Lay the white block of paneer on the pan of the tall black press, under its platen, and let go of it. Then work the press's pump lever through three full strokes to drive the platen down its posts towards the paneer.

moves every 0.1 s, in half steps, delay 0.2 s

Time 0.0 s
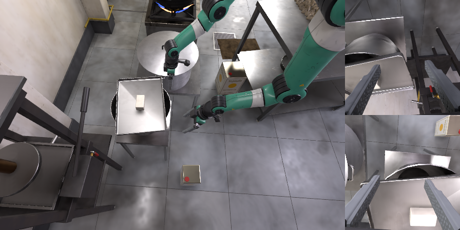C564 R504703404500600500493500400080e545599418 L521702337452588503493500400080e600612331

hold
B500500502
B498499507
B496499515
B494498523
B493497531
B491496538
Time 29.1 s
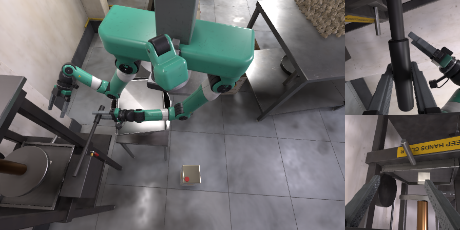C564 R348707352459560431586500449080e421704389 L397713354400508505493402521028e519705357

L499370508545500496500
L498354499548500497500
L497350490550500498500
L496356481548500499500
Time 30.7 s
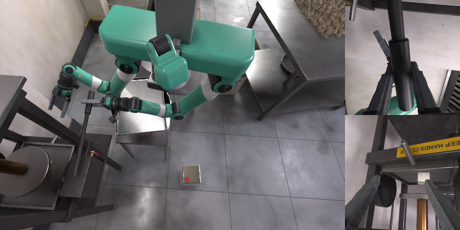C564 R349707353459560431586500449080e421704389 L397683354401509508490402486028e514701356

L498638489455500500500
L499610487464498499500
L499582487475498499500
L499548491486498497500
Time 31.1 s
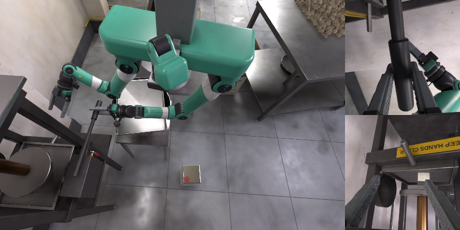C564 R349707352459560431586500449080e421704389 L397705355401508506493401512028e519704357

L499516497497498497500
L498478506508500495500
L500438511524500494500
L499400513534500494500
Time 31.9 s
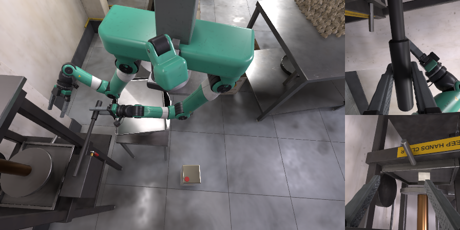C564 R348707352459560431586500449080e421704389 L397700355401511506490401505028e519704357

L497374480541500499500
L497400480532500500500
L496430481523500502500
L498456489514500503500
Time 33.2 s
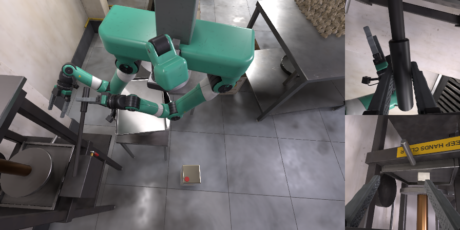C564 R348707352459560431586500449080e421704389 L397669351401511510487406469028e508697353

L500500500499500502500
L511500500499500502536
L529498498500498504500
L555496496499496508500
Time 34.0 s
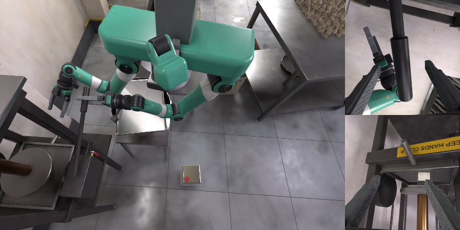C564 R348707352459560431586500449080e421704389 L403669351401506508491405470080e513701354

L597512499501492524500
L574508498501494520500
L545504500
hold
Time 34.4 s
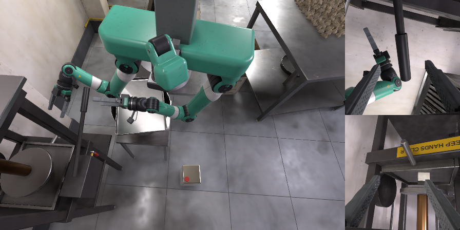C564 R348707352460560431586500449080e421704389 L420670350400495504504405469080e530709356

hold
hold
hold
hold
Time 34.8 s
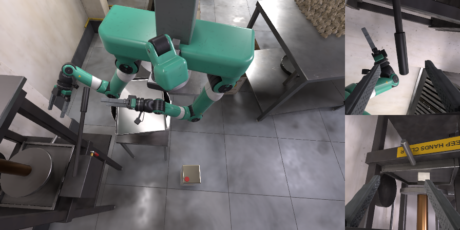C564 R348707352459560431586500449080e421704389 L425670350401489502509405469080e536711357

hold
hold
hold
hold
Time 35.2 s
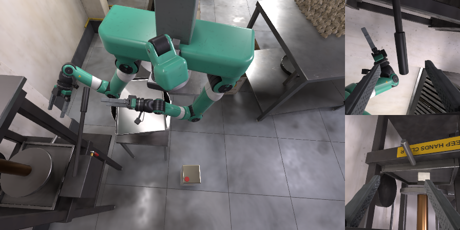C564 R348707352459560431586500449080e421704389 L425670350401489502510405469080e537711357

hold
hold
hold
hold
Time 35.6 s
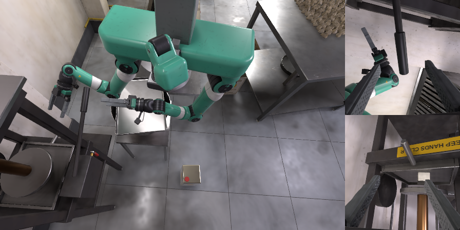C564 R348707352459560431586500449080e421704389 L425670350401489502510405469080e537711357

done
